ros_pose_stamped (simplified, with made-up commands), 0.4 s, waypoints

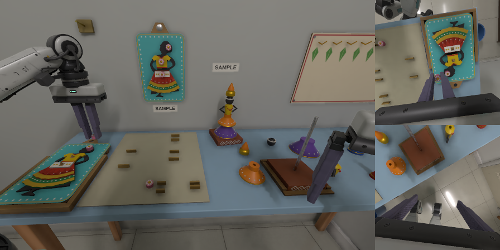R 440 -95 95, 0 0 -100, 0 -100 0, 128. L 307 565 88, 1 1 -100, -61 79 0, 20. Base. Head 36 26. Camera 144 54 335, 73 53 -44, 59 -81 0
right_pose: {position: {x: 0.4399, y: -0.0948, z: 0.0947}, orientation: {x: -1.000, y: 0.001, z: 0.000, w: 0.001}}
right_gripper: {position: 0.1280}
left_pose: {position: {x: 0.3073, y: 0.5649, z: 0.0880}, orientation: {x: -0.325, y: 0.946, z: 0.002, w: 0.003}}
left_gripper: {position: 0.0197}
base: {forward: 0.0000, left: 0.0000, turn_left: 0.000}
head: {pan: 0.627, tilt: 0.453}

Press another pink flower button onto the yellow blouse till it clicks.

right_pose: {position: {x: 0.4399, y: -0.0949, z: 0.0956}, orientation: {x: -1.000, y: 0.001, z: 0.000, w: 0.000}}
left_pose: {position: {x: 0.2467, y: 0.5889, z: 0.0780}, orientation: {x: -0.327, y: 0.945, z: 0.005, w: -0.001}}
left_gripper: {position: 0.0000}
base: {forward: -0.0001, left: 0.0000, turn_left: 0.000}
